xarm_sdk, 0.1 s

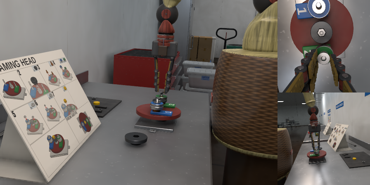R 396 8 128, 0 0 -100, 100 -6 0, 25. Camera 264 1150 373, 19 -95 -23, -98 -20 5
arm.set_servo_cartesian([395.5, 7.6, 127.5, 179.9, 0.0, 86.3])
arm.set_gripper_position(163)

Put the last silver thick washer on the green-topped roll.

arm.set_servo_cartesian([395.7, 7.6, 116.1, 179.8, -0.1, 86.3])
arm.set_gripper_position(100)
